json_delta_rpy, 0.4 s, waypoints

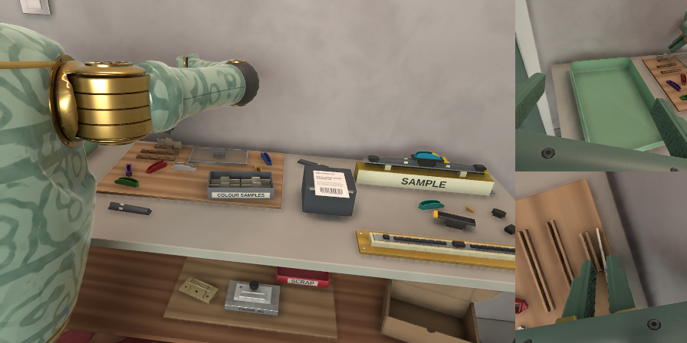R 656 -227 77, 23 35 -91, 95 -28 13, 13. L 387 337 334, 77 -48 -41, -55 -83 -6, 110. Base. Camera -412 -395 522, 87 -9 -49, -8 -100 4

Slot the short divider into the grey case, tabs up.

{"right": {"position": {"x": 0.2, "y": 0.8, "z": -8.0}, "rotation": {"roll": 0.2, "pitch": -0.4, "yaw": 0.0}}, "left": {"position": {"x": -0.4, "y": -0.1, "z": 0.1}, "rotation": {"roll": 0.0, "pitch": -0.1, "yaw": 0.0}}, "base": {"forward": 0.0, "left": 0.1, "turn_left": 0.0}}
